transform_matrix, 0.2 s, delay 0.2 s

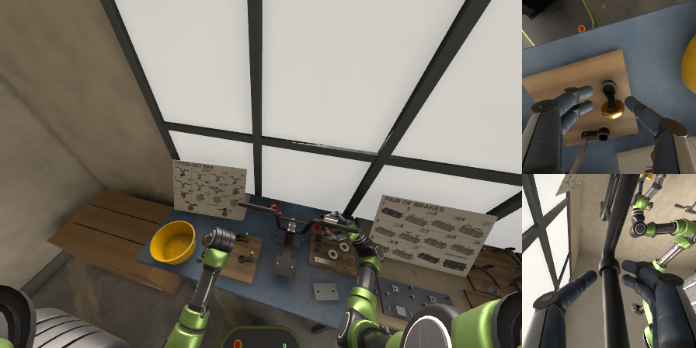R 489 -265 1013, 6 92 38, -91 21 -36, 34, tips 0 -26 144, 12 26 146, -12 25 147. L 424 194 856, 0 0 -100, 56 83 0, 44, tips 0 31 146, 12 -30 147, -12 -30 147. Base. Camera 115 0 1652, 72 1 -69, 1 -100 0
right matrix: 0.409 -0.911 0.059 0.489 0.325 0.205 0.923 -0.265 -0.853 -0.358 0.379 1.013; gripper: 0.034; thumb: 0.000 -0.026 0.144; index: 0.012 0.026 0.146; middle: -0.012 0.025 0.147
left matrix: -0.826 0.564 0.005 0.424 0.564 0.826 -0.001 0.194 -0.004 0.002 -1.000 0.856; gripper: 0.044; thumb: 0.000 0.031 0.146; index: 0.012 -0.030 0.147; middle: -0.012 -0.030 0.147
base: 0.000 0.000 0.000

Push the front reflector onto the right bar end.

right matrix: 0.482 -0.875 0.054 0.490 0.292 0.218 0.931 -0.258 -0.826 -0.433 0.361 1.014; gripper: 0.036; thumb: 0.000 -0.027 0.146; middle: -0.012 0.027 0.147
left matrix: -0.826 0.564 0.004 0.424 0.564 0.826 -0.001 0.194 -0.004 0.001 -1.000 0.856; index: 0.012 -0.029 0.147
